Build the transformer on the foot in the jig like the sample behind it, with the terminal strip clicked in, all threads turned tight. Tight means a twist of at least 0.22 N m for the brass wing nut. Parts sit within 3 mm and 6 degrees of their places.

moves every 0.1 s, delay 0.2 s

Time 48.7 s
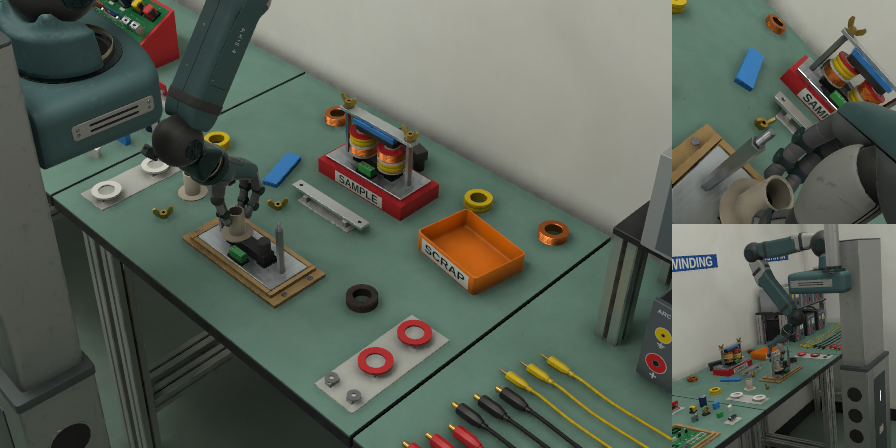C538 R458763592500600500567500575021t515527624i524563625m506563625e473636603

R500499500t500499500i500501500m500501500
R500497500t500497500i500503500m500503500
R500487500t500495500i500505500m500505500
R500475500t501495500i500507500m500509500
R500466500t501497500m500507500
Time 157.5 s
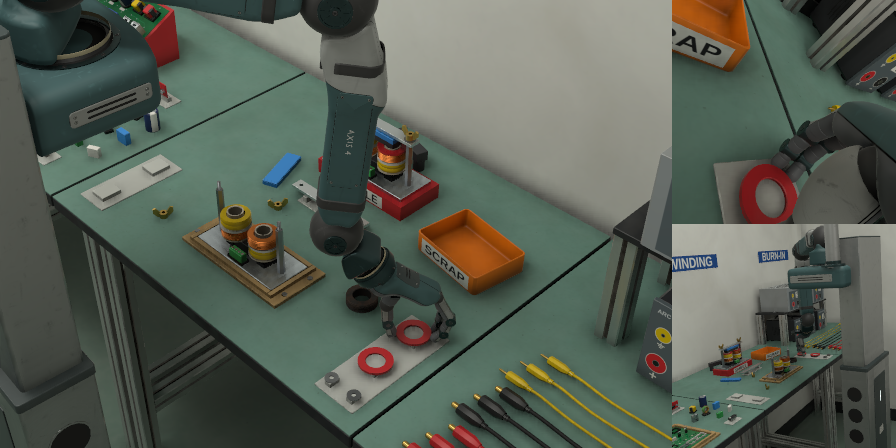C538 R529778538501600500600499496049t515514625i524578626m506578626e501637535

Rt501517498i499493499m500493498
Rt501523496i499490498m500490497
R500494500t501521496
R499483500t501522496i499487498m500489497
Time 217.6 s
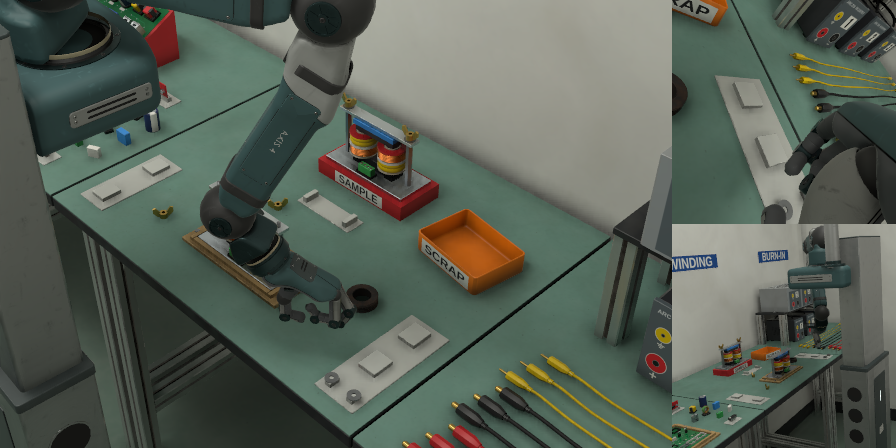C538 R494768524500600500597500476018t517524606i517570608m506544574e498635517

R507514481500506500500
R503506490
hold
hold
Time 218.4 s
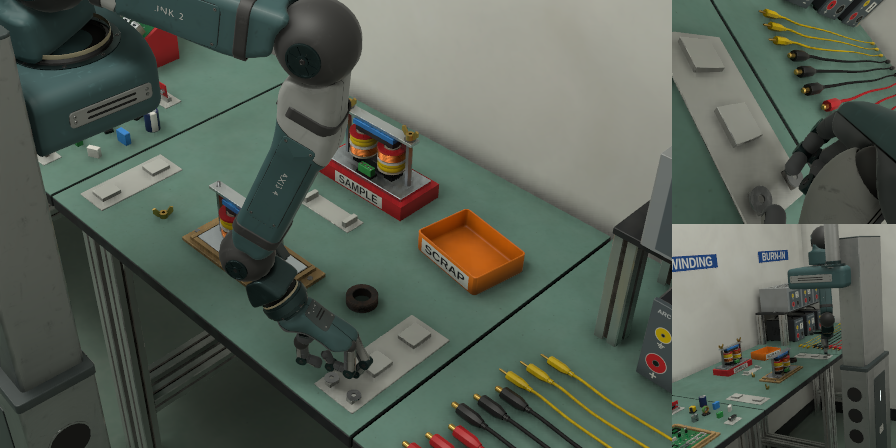C538 R498776514500600500594500466018t517524606i517570608m506544574e496640511

R499512500
R500507500
hold
hold
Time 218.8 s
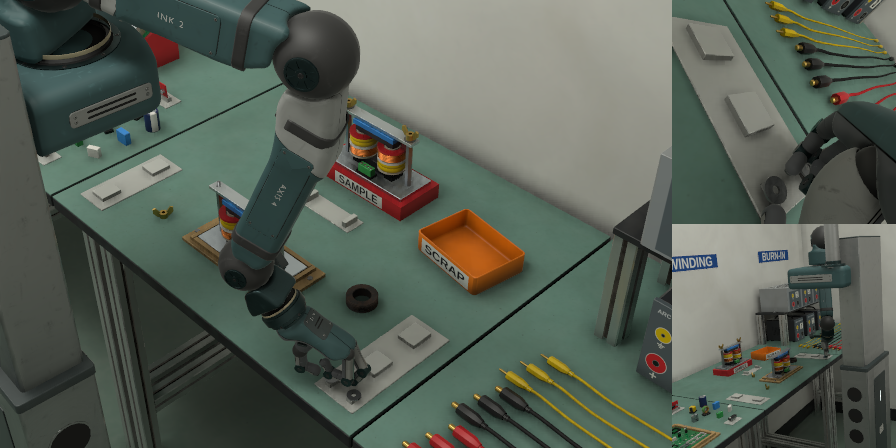C538 R498782514500600500594500466018t517524606i517570608m506544574e495645511

Rt500505500i500495500
hold
Ri501495500
Ri501495500
Ri501495500
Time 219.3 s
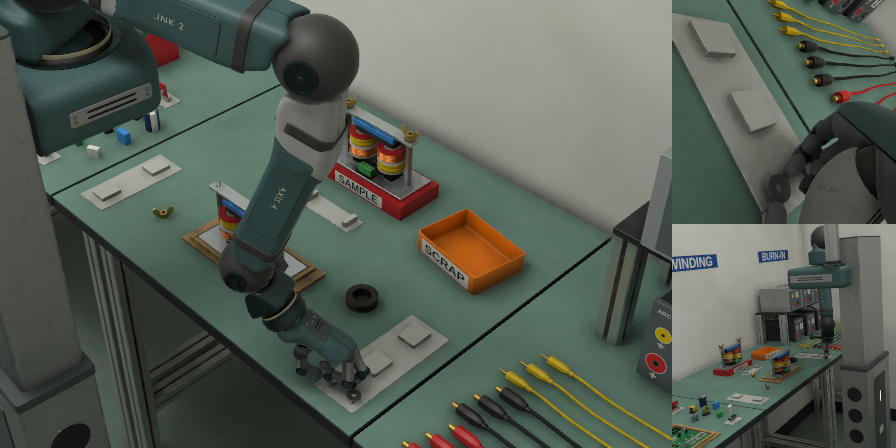C538 R498782514500600500594500466012t517528606i517566608m506544574e495645511

Rt500501500i500495500
Rt500503500i500495500
Rt501504500i500500499
hold
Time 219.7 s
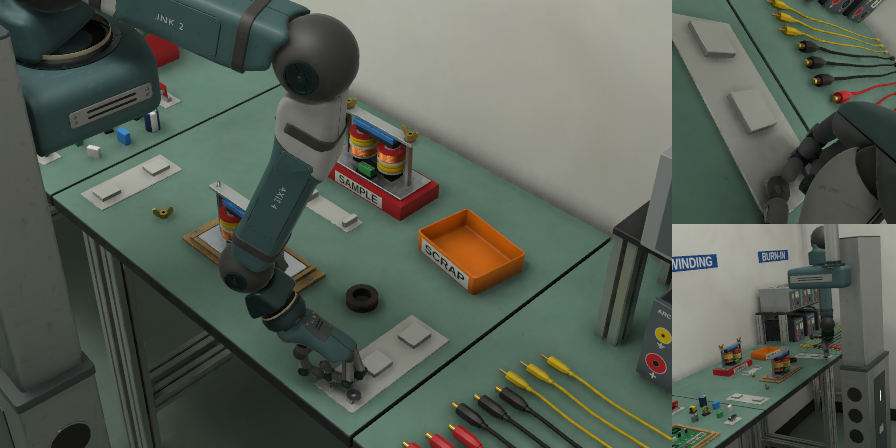C538 R498782514500600500594500466008t517529606i518562608m506544574e495645511

Rt501501499i501497498m500500499
Rt500500499i501495499m500500497
Rt500499499
Ri500496499m500500497
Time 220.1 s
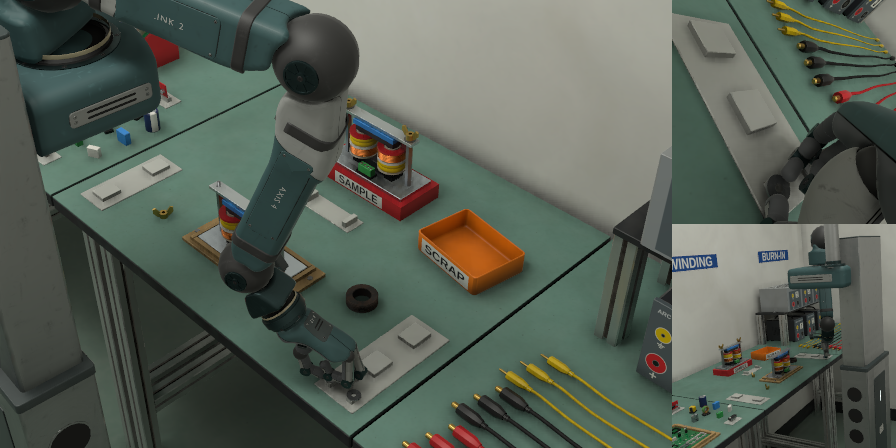C538 R498782514500600500594500466006t518532606i518562608m506544574e495645511

Ri500497499m500500497
Rt500501500m500500497
R499499501t500502499i501496498m500500497
R499492501m500500497
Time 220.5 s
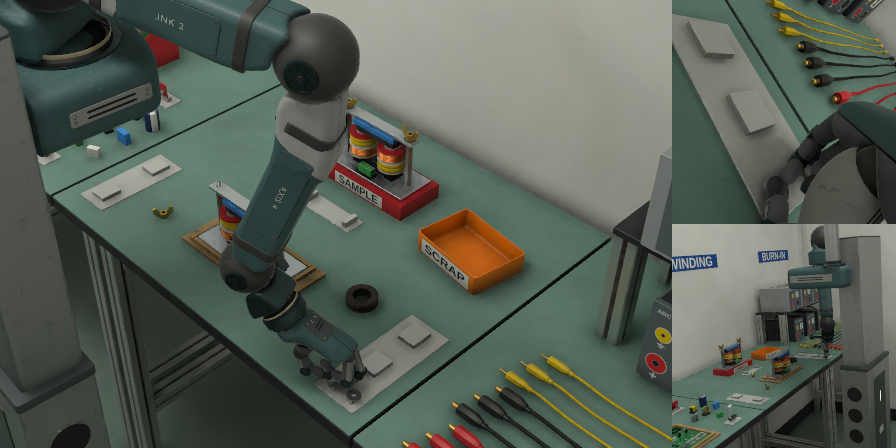C538 R498782514500600500594500466007t518530606i518561608m506544570e495645511

R498484502500499501500
R496480508500498500500i501495498m500501498
R492480516500496500500t499501500i500496499
R487479527500492500500m500500501
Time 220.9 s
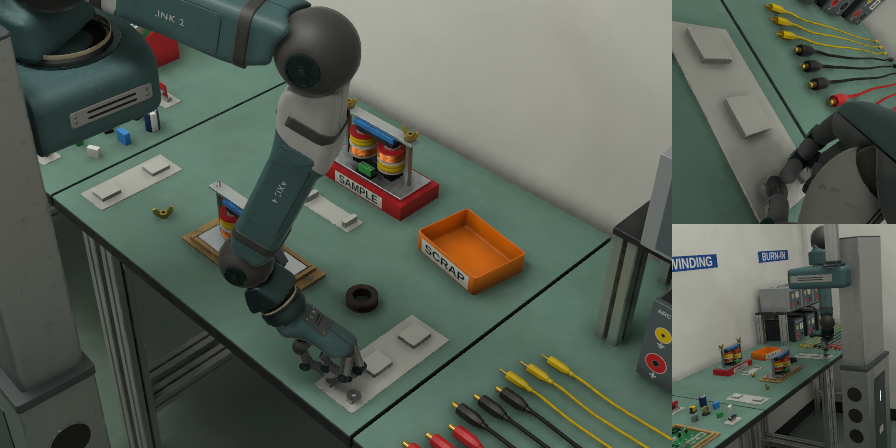C538 R497777515500600500594500467006t518531606i518561608m506544566e496640512

R482477536500489500500
R479476542500487500500t500501499
R478477543500485500500
R478479544500484500500i501496498
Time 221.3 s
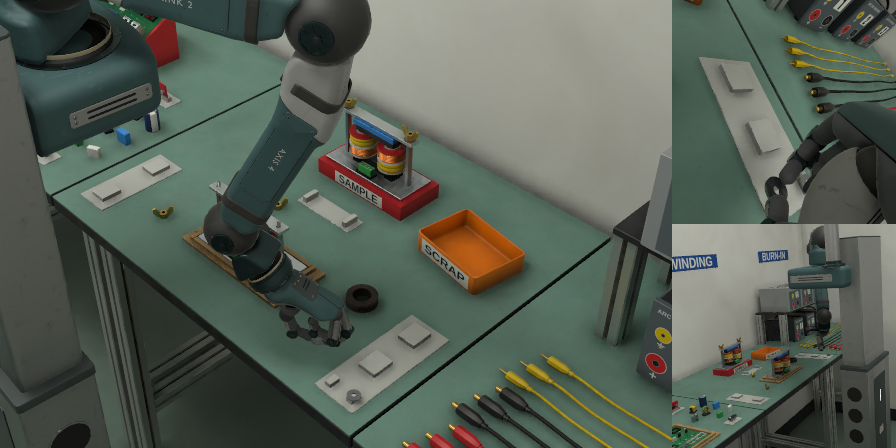C538 R491768527500600500598500479006t517531607i518560609m506544567e500635523

R478480544501483500500t500502499
R479480543501482500500i501495497m500500499
R480481541501482500500
R480483539501482500500m500501498
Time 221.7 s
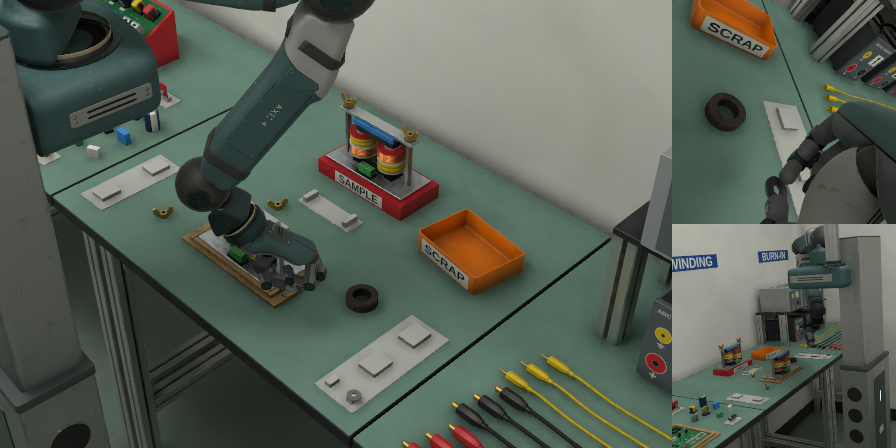C538 R481758545500600500600500504006t518531606i518561609m506544567e501631544

R481484538501482500500
R482485537500482500500
R482487535500482501500
R483490533500483500500
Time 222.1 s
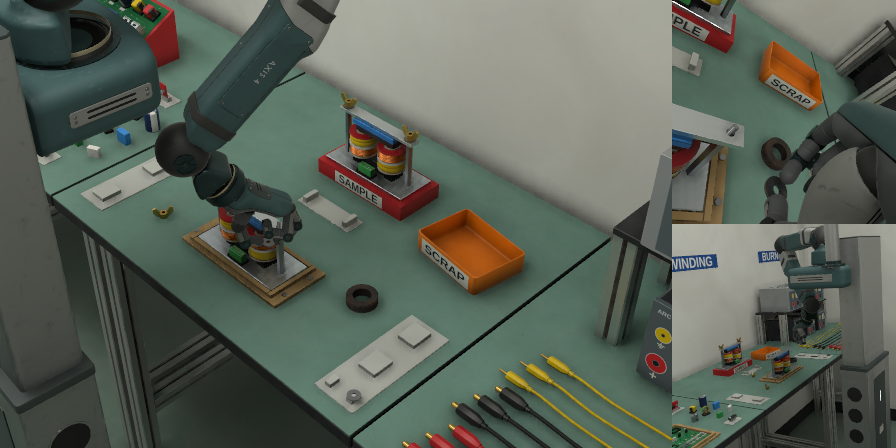C538 R472751560500600500595500530006t518531607i518560609m506545565e497627567

R484494531501484500500t499501499i501497498m500499501
R484499531501484500500
R484503531500484500500m500499502
R482506533500483501500
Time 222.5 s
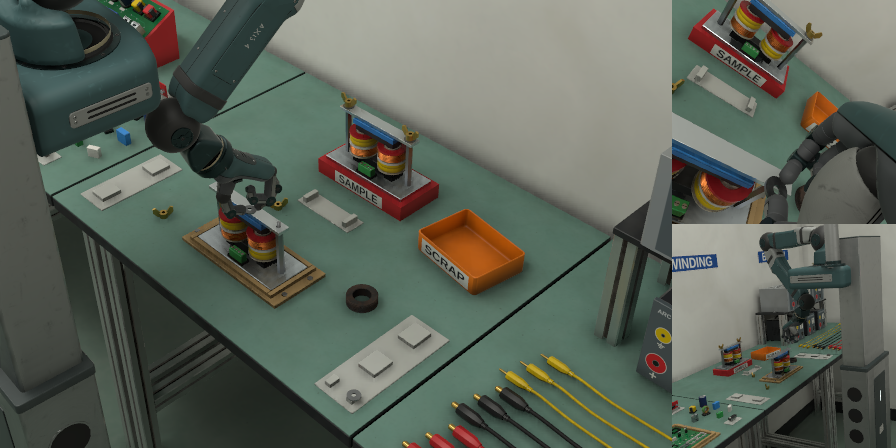C538 R465747574500600500585500553006t518531607i518561609m506544566e487624586

R482506535500483501500
R483505533501484500500
R484505529501487500500
R485505526500488501500
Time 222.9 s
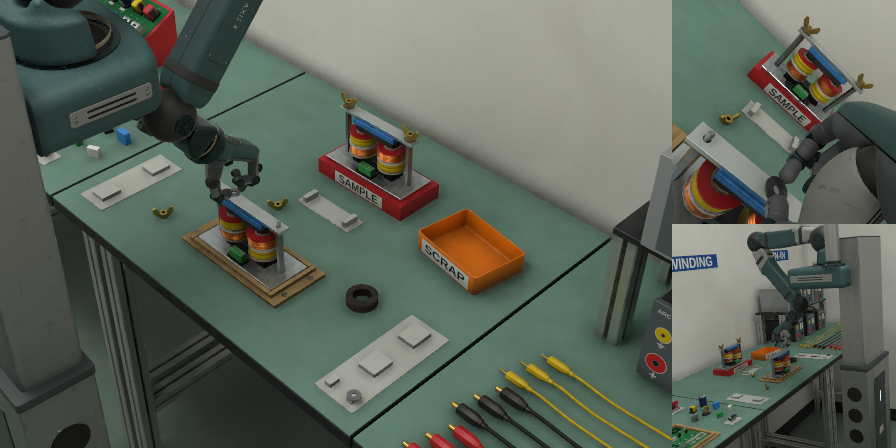C538 R458749587500600499569501572006t517531607i518561608m506544567e474623602

R487503524500490500500
R492502515501494500500
hold
hold
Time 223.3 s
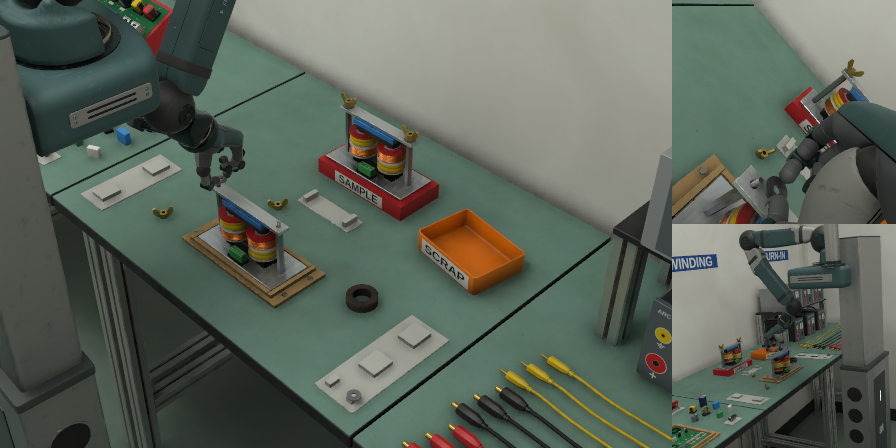C538 R451751598500600500556500583006t517531607i518561608m506544567e464622609

R500499500
hold
R500502501500499499500
R501504500500498498500
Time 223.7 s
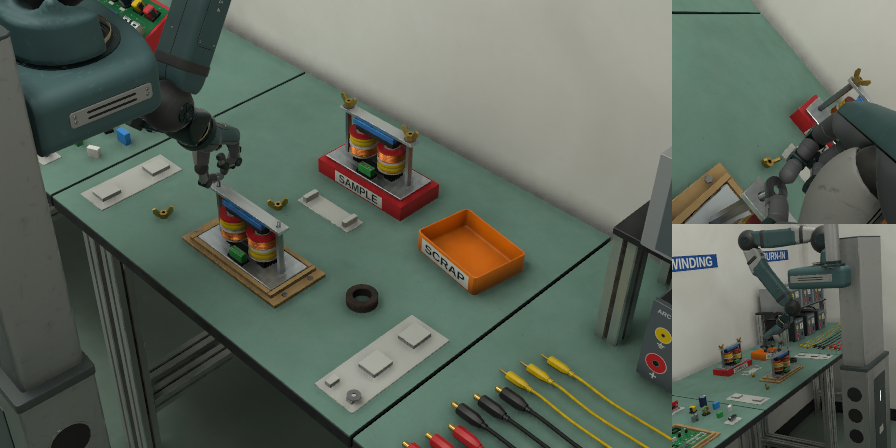C538 R451751598500600500556500583006t517531607i518561608m506544567e464622610

R501506500
R501507500500499499500
R500507500
R500507500
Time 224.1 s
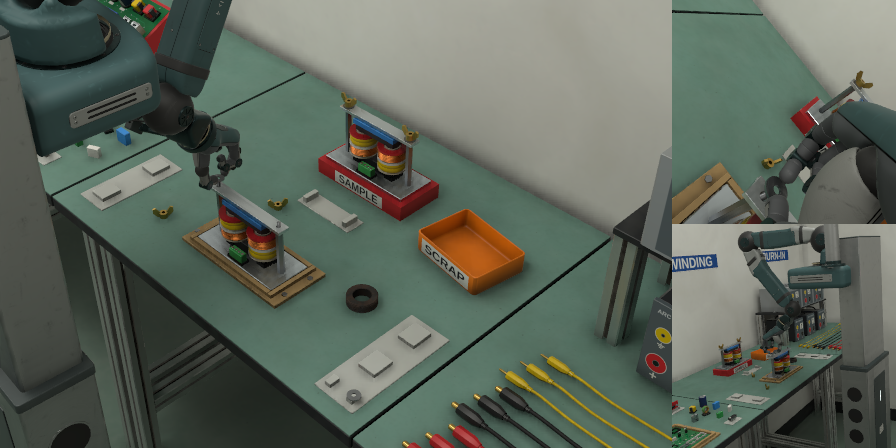C538 R452753599502600500554499584006t517531607i518561608m506544567e464625610

R500505500
hold
hold
Ri500497499m500500501
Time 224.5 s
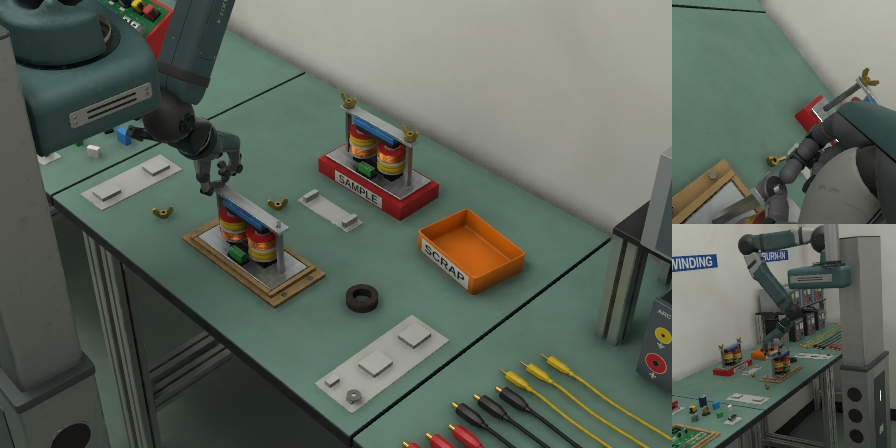C538 R452756599502600500554499584006t517531607i518561608m506544567e464627610

R500498500i500499500m500500501
R500491499t500499500i500501500m500500499
R501484498500501500500t500496501i500503500m500500499
R504485492500504500500t500494501i500506500
R509490483500507500500t500493501i499509499m500500503
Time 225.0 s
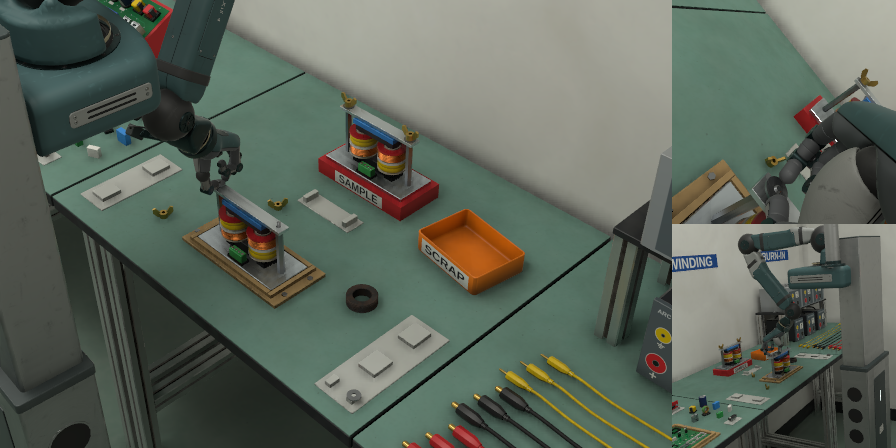C538 R452753598502600500554499584006t517531606i518561609m506544567e464624609

R515494473500512500500t500495500m500500505
R520497466500517500500t500498499i499504499m500500506
R521499462500519500500
R521501462500519500500m500500503
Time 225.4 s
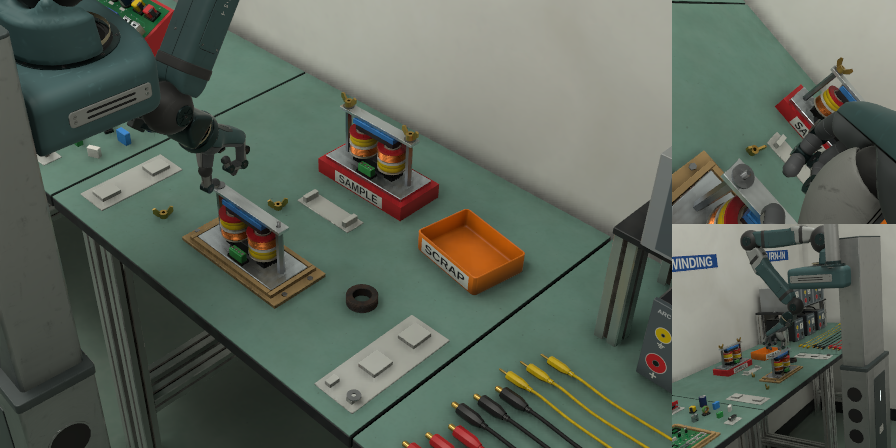C538 R456749590502600500565499576018t517524607i517570608m506543570e475623601

R521501463500519500500
R521502463499519500500
R520502463499519500500
R520502463500519500500
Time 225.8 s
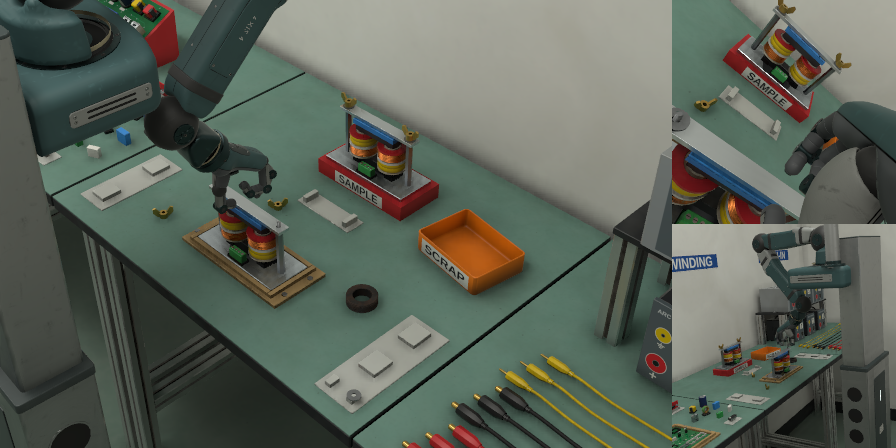C538 R466749575501600500584499554018t517524606i517570608m506543574e490626582

R520503463500519500500
R521503462500520500500
R522503460500520500500
R523503459500519500500
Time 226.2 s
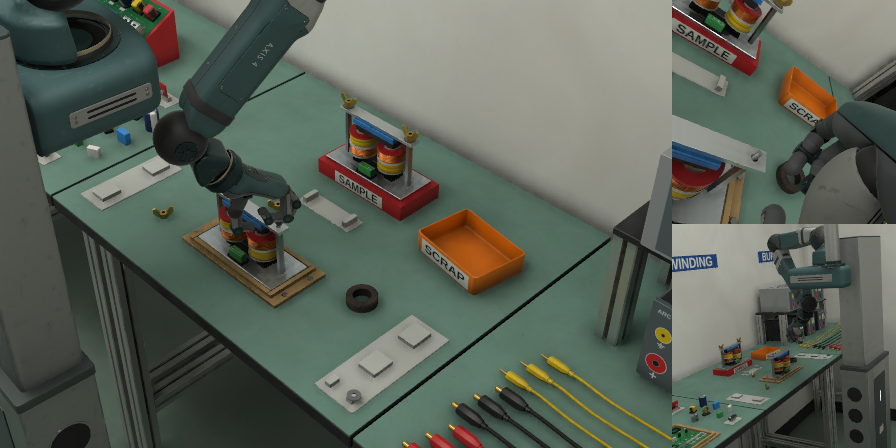C538 R474750560501600500596500528018t517524606i517570608m506543574e499626560

R523505458499518500500
R523506457500518500500
R521510460500515500500
R519515465500512500500
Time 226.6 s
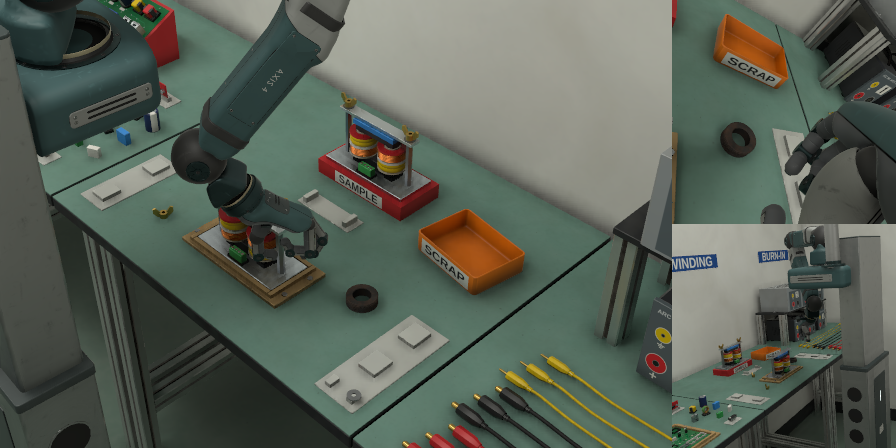C538 R485752543500600500600500500018t517524606i517570608m506543574e501623536

R518520466500511500500
R518524465500511500500
R519527462500511500500
R520528460500511500500
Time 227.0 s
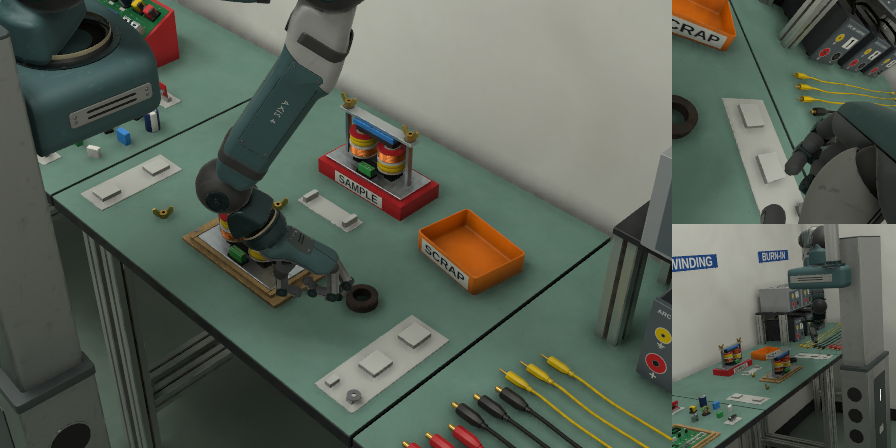C538 R493759528500600500598500481018t517524606i517570608m506543574e500627521

R518524465500509500500
R515520471500507500500
R513517474500506500500
R512516476499505500500
